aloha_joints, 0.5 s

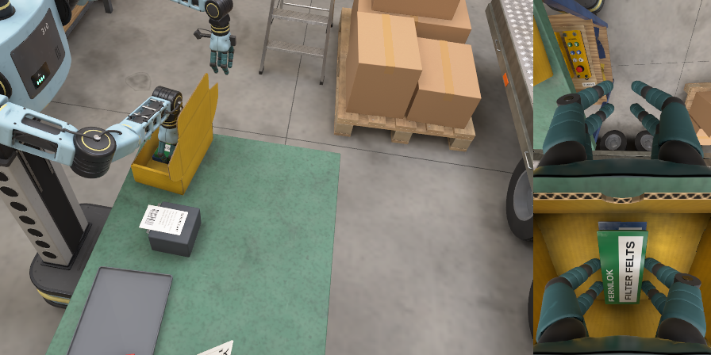R joints 68 4 -97 80 70 -78 -3, 406 61 37, 0 0 -100, 13 99 0, 55, tips 19 -35 130, 19 36 131, -19 36 131, -19 -35 131. L joints 50 66 -52 92 77 -87 -73, 491 385 142, 5 -5 -100, 7 100 -5, 23, tips 19 20 131, 19 -19 131, -19 -19 131, -19 20 131. Torso joints 799. Base. Camera 789 -852 1135, -6 62 -78, 99 16 6
[0.879, 1.150, -0.916, 1.604, 1.338, -1.518, -1.277, 0.20, 0.019, 0.020, 0.131, 0.019, -0.019, 0.131, -0.019, -0.019, 0.131, -0.019, 0.020, 0.131, 1.188, 0.065, -1.699, 1.391, 1.214, -1.360, -0.055, 0.49, 0.019, -0.035, 0.130, 0.019, 0.036, 0.131, -0.019, 0.036, 0.131, -0.019, -0.035, 0.131, 0.799, 0.000, 0.000, 0.000]

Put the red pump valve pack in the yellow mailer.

[0.879, 1.150, -0.916, 1.604, 1.338, -1.518, -1.277, 0.20, 0.019, 0.020, 0.131, 0.019, -0.019, 0.131, -0.019, -0.019, 0.131, -0.019, 0.020, 0.131, 1.197, 0.069, -1.692, 1.403, 1.220, -1.370, -0.052, 0.59, 0.019, -0.041, 0.130, 0.019, 0.041, 0.131, -0.019, 0.041, 0.131, -0.019, -0.042, 0.131, 0.799, 0.000, 0.000, 0.000]
